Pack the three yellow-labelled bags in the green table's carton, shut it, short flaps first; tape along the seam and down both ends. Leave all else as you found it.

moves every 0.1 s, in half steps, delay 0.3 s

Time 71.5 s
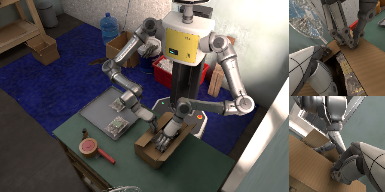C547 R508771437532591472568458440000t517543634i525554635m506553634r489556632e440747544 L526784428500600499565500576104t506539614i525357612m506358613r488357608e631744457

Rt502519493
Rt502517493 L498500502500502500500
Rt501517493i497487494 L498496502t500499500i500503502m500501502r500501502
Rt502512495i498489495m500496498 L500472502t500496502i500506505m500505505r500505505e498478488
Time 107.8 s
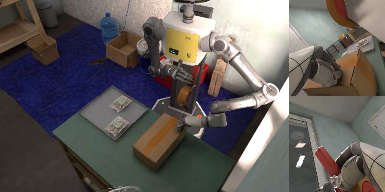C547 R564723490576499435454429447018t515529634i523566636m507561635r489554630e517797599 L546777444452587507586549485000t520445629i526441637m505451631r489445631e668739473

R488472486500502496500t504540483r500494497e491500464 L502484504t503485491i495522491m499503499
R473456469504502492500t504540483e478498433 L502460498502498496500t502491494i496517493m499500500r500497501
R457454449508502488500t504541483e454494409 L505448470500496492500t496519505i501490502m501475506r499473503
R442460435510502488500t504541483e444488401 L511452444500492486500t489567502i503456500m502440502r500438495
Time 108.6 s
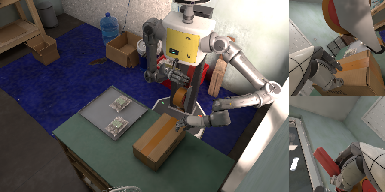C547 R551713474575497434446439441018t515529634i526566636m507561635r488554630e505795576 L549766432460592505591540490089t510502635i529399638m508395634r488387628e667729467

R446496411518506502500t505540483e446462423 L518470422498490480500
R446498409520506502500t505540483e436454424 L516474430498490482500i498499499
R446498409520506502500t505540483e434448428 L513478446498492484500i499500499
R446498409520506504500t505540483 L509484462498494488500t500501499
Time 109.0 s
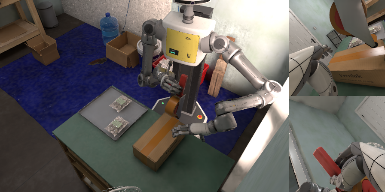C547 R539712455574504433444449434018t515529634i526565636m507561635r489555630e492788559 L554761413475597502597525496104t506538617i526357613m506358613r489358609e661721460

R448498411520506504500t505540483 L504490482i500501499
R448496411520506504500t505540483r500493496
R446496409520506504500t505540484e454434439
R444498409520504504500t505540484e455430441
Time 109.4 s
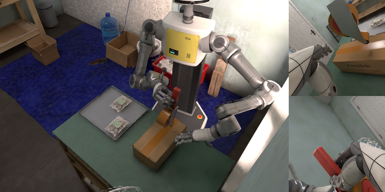C547 R529712437572514433443458430018t515529634i526565636m507561635r489555630e482779547 L556758404483598501598517500104t506539615i525357613m506357613r489357608e657718457

R438500412520504502500t505540484e459428447
R434502418518506502500t505540483e461428453
R422504430518506504500t505540483m500496498e457430465
R411508444516504506500t505540483i495474488
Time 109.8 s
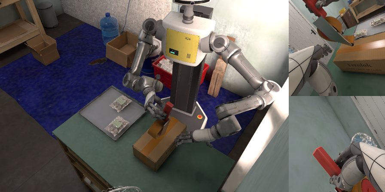C547 R518713416571525434442468425018t515529634i526565636m507561635r489555630e472766534 L556758403483599500599517500104t506539615i525358612m506357613r489357608e656718457

R401512466512504506500t505540483
R394516487510504504500t505540484
R392520507506502504500t505540484i493474488
R395520525502500504500t505540484r500491495
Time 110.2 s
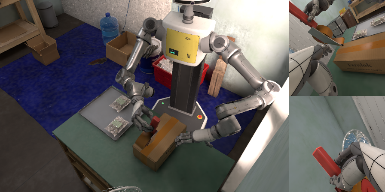C547 R501716401569535436441477423018t515529634i527565636m507561635r489556630e462751527 L556758403483598500598517500104t506539615i525358612m506357613r489357608e657718457

R399522537500500504500t505540484
R403522544498498504500t505541484m500496499e433484556
R403522546498498504500t506541483e433478560
R403522546t506541483m500497499e437474558
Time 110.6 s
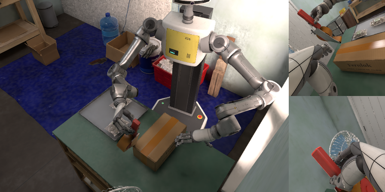C547 R478721403568538437441478423017t515529634i528564636m507561635r489556630e449746533 L556758404483598500598517500104t506539615i525358612m506357613r489357608e657718457

R405522546498498504500t506541483
R405524546t506541483
R405522546498498504500t506541483
R407522546498498504500t506541483
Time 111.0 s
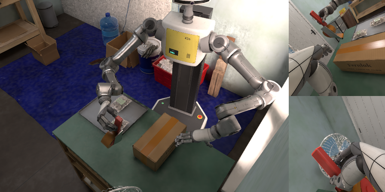C547 R458727413568539437442476422017t515529634i528564636m507561635r489556630e436743547 L556758404483598500598517500104t506539615i525358612m506357613r489357608e657718457

R405522544498498504500t506541483i493474487
R403524544t506541483
R403520546498500504500t506541483
R409518546t507541483
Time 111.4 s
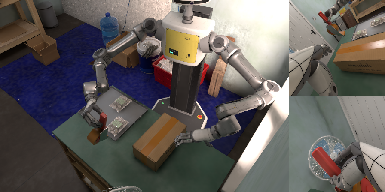C547 R437733422568539438444473422017t515529634i528564636m507561635r489556630e424734560 L556758404483598500598517500104t506539615i525358612m506357613r489357608e657718457

R413520544500496504500t507541483i494474488
R421520540498496504500t507541483 L502498502
R435516534498498504500t507541483
R455510525t507540483i498475489
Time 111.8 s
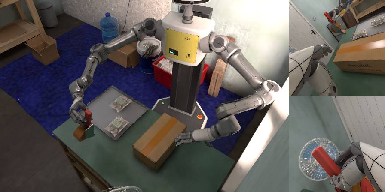C547 R413739433568539438445471422017t515529634i526564636m507561635r489556630e420731568 L556758404483599500599517500104t506539615i525358612m506357613r489357608e657718457

R478502515t507540483i499476489
Rt506540483i500477490
Rt506540483i503479491m500496498
Rt506540484m500495498
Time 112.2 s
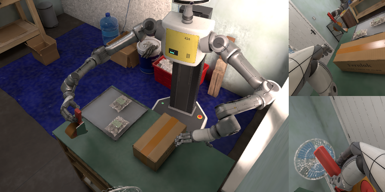C547 R403742438568539438446470422017t515529634i520564635m507561635r489555629e421734568 L556758404483599500599517500104t506539615i525358612m506357613r489357608e657718457

Rt506540484i500477490m500495498
Rt506540484r500491495
R502494504t505539484
R504492504t505539484
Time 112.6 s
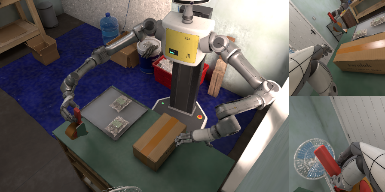C547 R403742438568540438446470422017t515529634i522564635m507561635r489556630e421734568 L556758404483599500599517500104t506539615i525358612m506357613r489357608e657718457

Rt505539484
R502496502t505540484
Rt505540484
Rt505539484
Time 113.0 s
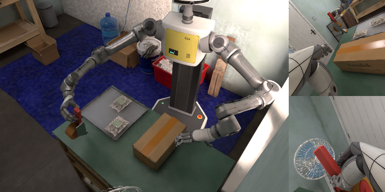C547 R403742438568540438446470422017t515529634i522564635m507561636r489556629e421734568 L556758404483599500599517500104t506539615i525358612m506357613r489357608e657718457

R502504502506500506500t505539484
R502520502512502512500t505539484
R504536500518502518500t505539484
R508546496525502521500t505539484e494470486
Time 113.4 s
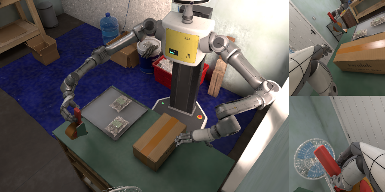C547 R403742438568540438446470421017t515529634i522564635m507561636r489556629e421734568 L556758404483599500599517500104t506539615i525358612m506357613r489357608e657718457

R518542486523502523500t505539484
R533536477521502524500t505539484
R541530471519500524500t504539484
R543526469519500526500t504539484
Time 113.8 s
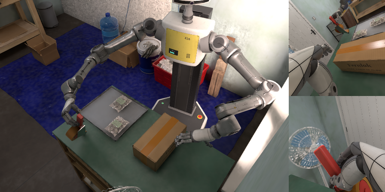C547 R404752437561557445449476418017t515529634i522564635m507561636r489556630e420730568 L556758404483599500599517500104t506539615i525358612m506357613r489357608e657718457

R543528469519500526500t504539484
R545530469519500526500t504539484
R543532471519500528500t504539484
R541534471521500527500t504539484
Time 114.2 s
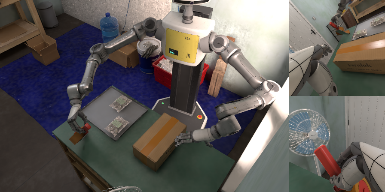C547 R411760430549574455453479414017t515529634i522564635m507562636r488556630e420725562 L556758404483599500599517500104t506539615i525358612m506357613r489357608e657718457

R539538473521502525500t504539484
R539540473519500526500t504539484
R535544475519500526500t504539484r501490494
R533546477519500526500t504539484
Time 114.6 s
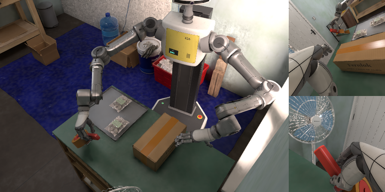C547 R421770423532590470456485411017t515529634i522564636m507562636r488556630e426725550 L556758404483599500599517500104t506539615i525358612m506357613r489357608e657718457

R532548481519500528500t504539484r500491495
R528550483519500528500t503539484r499492495e549506441
R526552483521500525500t503539484e557504439
R522552485519500526500t503539484r500491495e561508438
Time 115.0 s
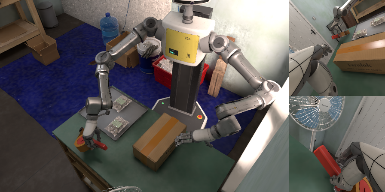C547 R426780418516597482459490410017t515529634i522564636m507562636r490556629e432726541 L556758404483599500599517500104t506539615i525358612m506357613r489357608e657718457

R520550490517500526500t503539484e563516446
R514544494517500524500t503539484r501492495e565516450
R512538496514500520500t503539484e563514456
R510532498510500516500t503537486i499478491r500492496e557512461
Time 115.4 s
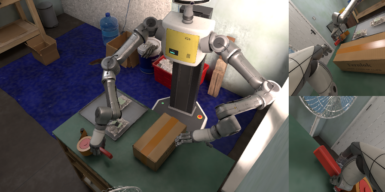C547 R431792415497600497460497409017t515530634i522564636m507562636r488557629e442728529 L556758403483599500599517500104t506539615i525358612m506357613r489357608e657718457

R506522500506500510500t501518495i500489497m500497499r499496498
R502512504t500499500i499500500m500501500r499500500
Ri499501500r500501500
hold
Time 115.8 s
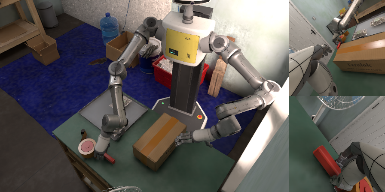C547 R432801413485599508460501408017t515530634i523564636m507562636r489557629e453730521 L556758403483599500599517500104t506539615i525358612m506357613r489357608e657718457

Rt500500499i500501500m500501500r500501500
Ri500501500m500502500r500502500
Rt499497500i500505500m500506500r500507501
Rt499496500i501509499m500509499r500512502
